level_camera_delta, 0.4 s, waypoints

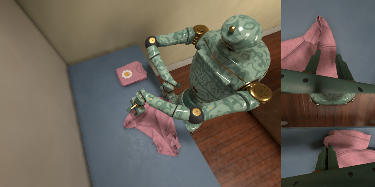R 170 932 441, -1 100 0, 57 0 -82, 3. L -63 875 310, -29 95 -9, -50 -7 87, 38. Base. Camera 971, -2 89 46, 100 2 0

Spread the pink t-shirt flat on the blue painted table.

R499498500500500500502 L500498500500500500500 B500500500
